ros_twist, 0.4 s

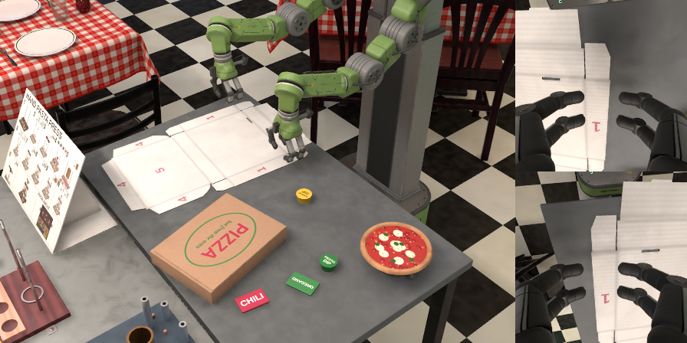R 551 -173 43, 1 10 -99, 9 99 10, 44, tips 18 -30 130, 18 30 130, -18 30 130, -18 -30 130. L 582 191 43, -1 -11 -99, 8 99 -11, 44, tips 18 30 131, 18 -30 130, -18 -30 130, -18 30 130. Base. Camera 1530 1422 1241, -44 -64 -63, -81 58 -3

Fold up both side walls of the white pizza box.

right_twist: {linear: {x: -0.001, y: 0.006, z: -0.085}, angular: {x: 0.00, y: 0.00, z: 0.00}}
right_gripper: {position: 0.044}
right_thumb: {thumb_x: 0.000, thumb_y: 0.000, thumb_z: 0.000}
right_index: {index_x: 0.000, index_y: 0.000, index_z: 0.000}
right_middle: {middle_x: 0.000, middle_y: 0.000, middle_z: 0.000}
right_ring: {ring_x: 0.000, ring_y: 0.000, ring_z: 0.000}
left_twist: {linear: {x: -0.001, y: -0.010, z: -0.086}, angular: {x: 0.00, y: 0.00, z: 0.00}}
left_gripper: {position: 0.044}
left_thumb: {thumb_x: 0.000, thumb_y: 0.000, thumb_z: 0.000}
left_index: {index_x: 0.000, index_y: 0.000, index_z: 0.000}
left_middle: {middle_x: 0.000, middle_y: 0.000, middle_z: 0.000}
left_ring: {ring_x: 0.000, ring_y: 0.000, ring_z: 0.000}
cmd_vel: {linear: {x: 0.000, y: 0.000}, angular: {z: 0.000}}
